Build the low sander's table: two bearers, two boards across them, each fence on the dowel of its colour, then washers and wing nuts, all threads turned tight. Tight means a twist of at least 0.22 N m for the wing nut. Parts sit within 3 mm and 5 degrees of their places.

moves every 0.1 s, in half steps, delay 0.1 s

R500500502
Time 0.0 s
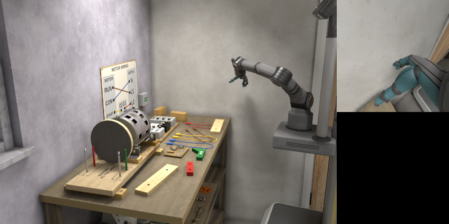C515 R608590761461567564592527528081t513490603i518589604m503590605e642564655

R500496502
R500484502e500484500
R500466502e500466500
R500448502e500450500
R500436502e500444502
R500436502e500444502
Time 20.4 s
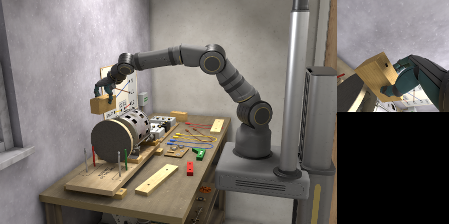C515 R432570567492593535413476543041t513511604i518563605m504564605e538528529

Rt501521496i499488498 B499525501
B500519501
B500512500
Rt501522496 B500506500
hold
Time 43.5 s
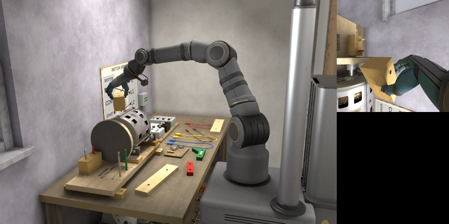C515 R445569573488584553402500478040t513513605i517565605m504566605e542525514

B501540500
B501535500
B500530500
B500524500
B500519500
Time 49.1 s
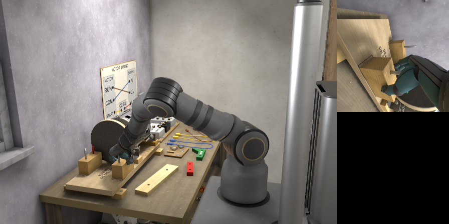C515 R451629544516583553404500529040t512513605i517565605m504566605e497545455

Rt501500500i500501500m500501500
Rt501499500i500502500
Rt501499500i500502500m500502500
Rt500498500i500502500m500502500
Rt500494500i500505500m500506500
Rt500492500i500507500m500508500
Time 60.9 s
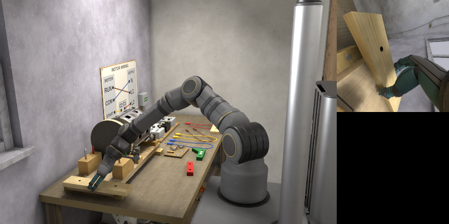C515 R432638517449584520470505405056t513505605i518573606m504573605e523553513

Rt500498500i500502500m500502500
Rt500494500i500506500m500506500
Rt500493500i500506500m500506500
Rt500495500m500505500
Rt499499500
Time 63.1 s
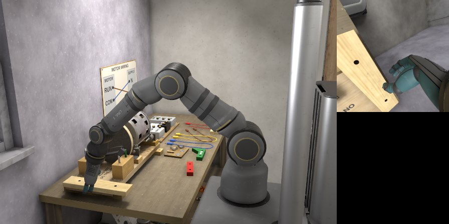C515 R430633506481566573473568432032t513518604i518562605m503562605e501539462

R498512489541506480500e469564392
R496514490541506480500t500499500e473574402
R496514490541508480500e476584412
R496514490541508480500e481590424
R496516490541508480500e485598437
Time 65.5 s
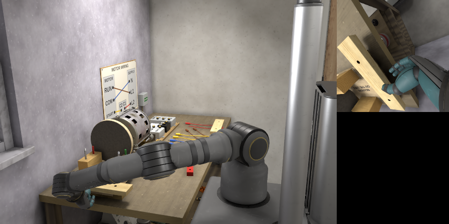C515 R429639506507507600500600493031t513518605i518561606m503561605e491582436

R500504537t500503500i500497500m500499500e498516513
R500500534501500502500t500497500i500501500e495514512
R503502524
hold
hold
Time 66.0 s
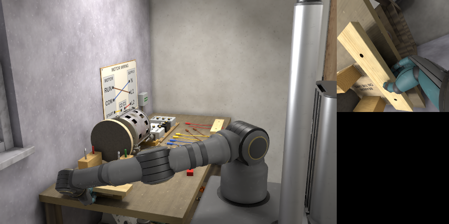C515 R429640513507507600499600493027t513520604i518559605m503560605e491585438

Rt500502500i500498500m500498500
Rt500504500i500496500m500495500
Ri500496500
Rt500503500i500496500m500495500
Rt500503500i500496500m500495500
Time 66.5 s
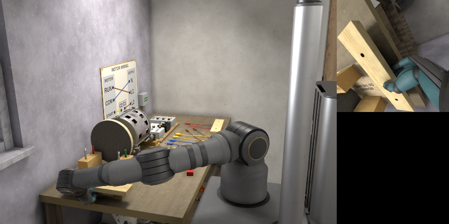C515 R429640513507507600499600493020t513523604i518556605m503555605e491585438

Rt500503500i500496500m500495500
Rt500503500i500495500m501500500
Rt500498500i500495500m500501500
Rt500504499i500496499m500497499
Rt501516495i499489496m500492498
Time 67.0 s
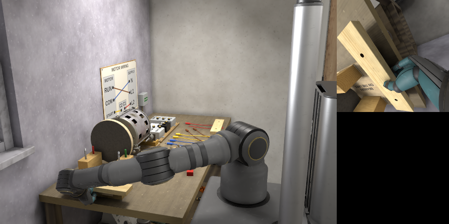C515 R429640513507507600499600493016t513524604i518552606m503553605e491585438

Rt503527489i499483492m500489495
Rt503528487i499482491m501490495
Rt503528487i499481491m501489495
hold
Ri500481492
hold
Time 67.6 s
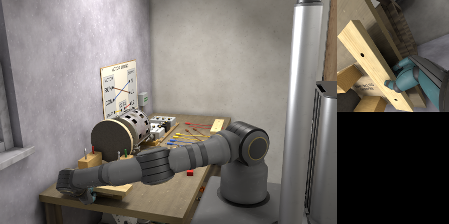C515 R429640513507507600499600493012t513527604i519551605m504551605e491585438

hold
R503480503
R504458507e502490487
R509432519e504480483
R511416531e507480483
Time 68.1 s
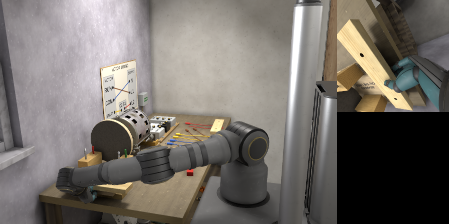C515 R430636513507507600499600493012t513527604i519551605m504552605e491583436

R514404546e501472492
R516400558e497466503
R519402571
R520406581
R518430593e486476542
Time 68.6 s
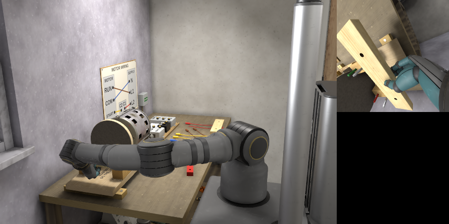C515 R433615524507507600499600493012t513527604i519551605m504552605e491575437

R515452606e480490560
R506486614
R498512610
R491530590
R488532566t504527488m500488495
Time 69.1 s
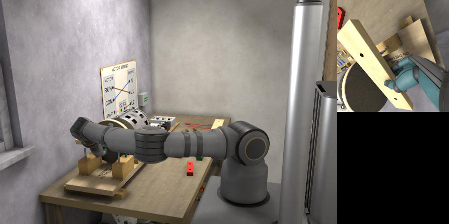C515 R435610547507507600499600493012t513527604i519551605m504552605e487576453

R492522536500498500500
hold
hold
hold
hold
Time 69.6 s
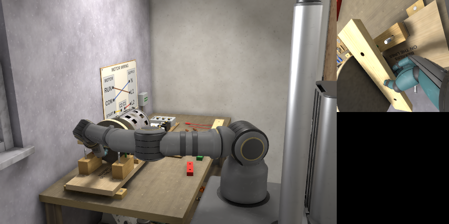C515 R434614553506507600499600493012t514527604i519551605m504551605e487578458

hold
hold
R500498500
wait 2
R501508507503496497500
R501516510506492498500
R501518510
R500514506
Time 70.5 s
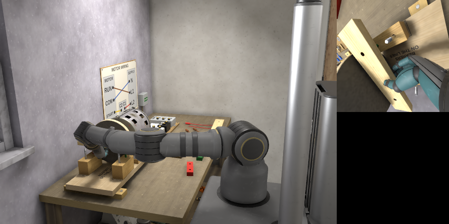C515 R433616555503504600501600496012t514527604i519551605m504551605e487579458

R500512503
R501514502
R501526502
R501538502
R501538502
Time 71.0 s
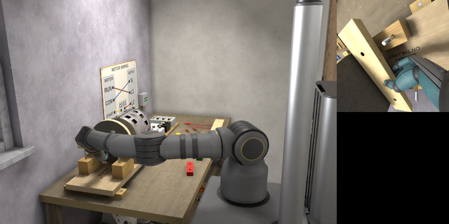C515 R433620555503504600501600496012t514527604i519551605m504551605e487582458

R500530500
R500520500
R501516502
hold
hold
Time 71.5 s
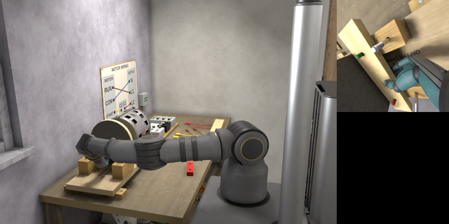C515 R433625555503504600501600496012t514527604i519551605m504551605e487585459

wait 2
Rt501515495i498490496m500494497
Rt500501500i500499500m500499500
Rt500499500i500501500m500501500
Rt500499500i501502500m500502500
Rt500499500i500502500m500502500
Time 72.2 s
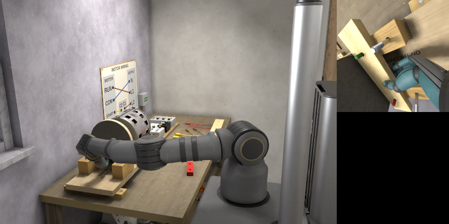C515 R433626555503504600501600496016t514524604i519553605m504553606e487585459

Rt500498500i500502500m500502500
Rt500492500i500508500m500508500
Rt499492500i499508500m500508500
Rm499506500
hold
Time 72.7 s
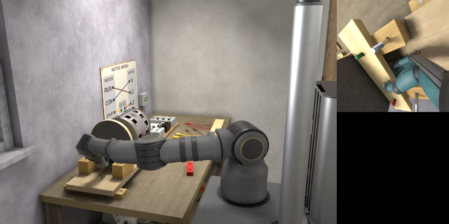C515 R433626555503504600501600496031t514517604i519561606m504561606e487585459

Ri499501500
hold
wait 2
R499498477
R497494454
R498480433
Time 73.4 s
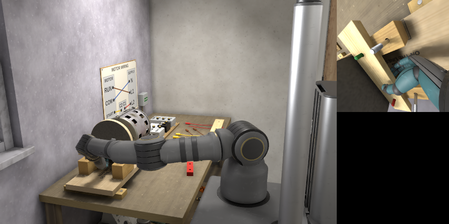C515 R433625552503504600501600496034t513516604i518562605m503562606e487585456

R498462430
R499440438
R504426449t499498500i500503500m500503499
R517424456498504504500t499492500i500508500m500508499
R538434459495508510500t500487500i500513500m500513500
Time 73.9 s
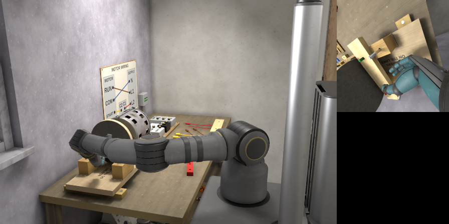C515 R433615540503504600500600496037t513515604i518564605m503564605e488580446

R571462460493514519500t500483500i500516500m500517500
R599490461490520528500t500487500i500513500m500513500e541454414
R619508463488524535500e548450415
R626514465486526536500
R626514465486528536500
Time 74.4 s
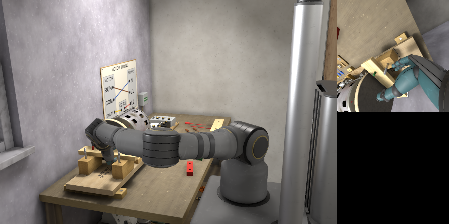C515 R454610529514514598479597490074t512496604i518583606m503582605e497567426

R623514467486526536500
R603512472488522529500
R581510480490518522500
R546506489
hold
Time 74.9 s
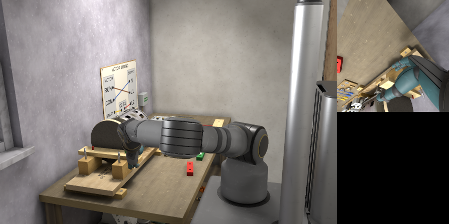C515 R475613523524525594457589487074t512496604i518583606m503582605e507558417

R506500500
R501500502500502500500
hold
hold
hold
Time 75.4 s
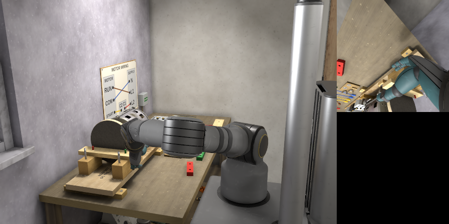C515 R475613523526526593457589487074t512496604i518583606m503582605e508559416

B500496500
B500488500
B499478500
B498470500
B498462499
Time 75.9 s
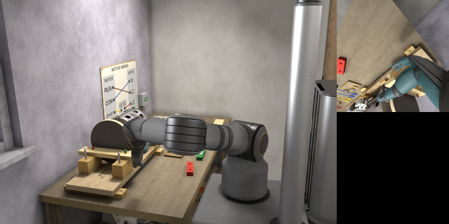C515 R478613530526525593457589487074t512496604i518583606m503582605e510558424

B498454499
B498447499
B498442500
B498437499
B497433499
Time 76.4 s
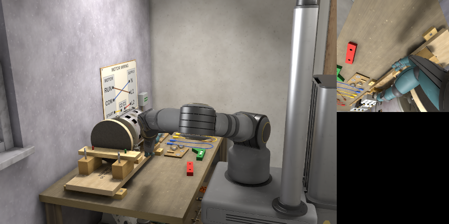C515 R487613554526526593457589487074t512496604i518583606m503582605e518558445

B497430499
B497429500
B497428499
B497428499
B497430499
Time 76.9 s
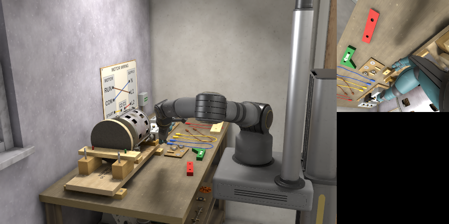C515 R501613593526525593457589488074t512496604i518583606m503582605e533559486

B498433499
B498437499
B498442500
B498448500
B498455499
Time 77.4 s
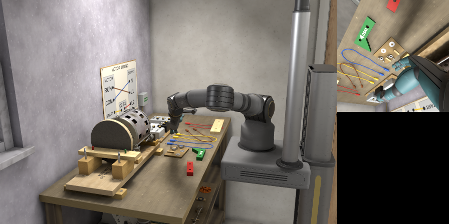C515 R512613624526526593457589488074t512496604i518583606m503582605e544559517

B498463499
B498471500
R499498499 B499479500
B500487500
hold
